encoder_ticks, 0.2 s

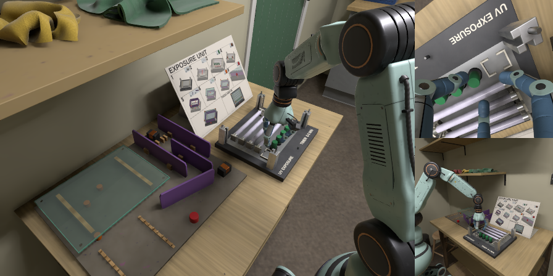R joints 40 18 106 10 49 -76, 344 -289 79, 0 2 -100, 87 49 1, 50, tips 0 -33 147, 29 16 147, -28 16 147. Torso joints 171. Base. Camera 116 413 690, 44 -61 -66, -80 -60 2
2500,2252,3251,2166,2607,1186,50,0,-33,147,29,16,147,-28,16,147,171,0,0,2048

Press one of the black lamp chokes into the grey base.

2444,2218,3268,2147,2614,1166,50,0,-33,147,29,17,147,-28,17,147,171,0,0,2048
